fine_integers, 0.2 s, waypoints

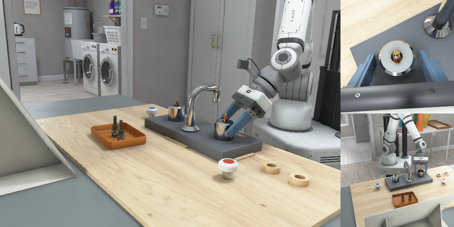R 448 300 872, 69 0 -72, 1 -100 1, 68. Camera 765 1055 1117, -21 -94 -26, -98 21 3
44764,30024,87186,29130,131,11689,6803

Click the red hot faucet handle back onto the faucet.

44706,30286,91175,29806,1002,10447,6803
